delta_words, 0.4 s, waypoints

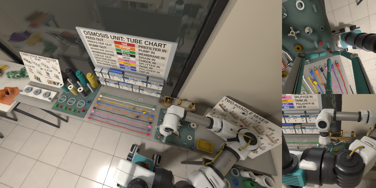R 155 886 175, 0 100 1, -91 1 -42, 24, tips 0 -19 200, 16 9 199, -16 9 199. Base. Camera 972, 0 86 51, 100 0 0

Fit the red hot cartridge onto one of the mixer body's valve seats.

R left 11 down 48 near 5 cw 1i500500500m500500500 B500500500
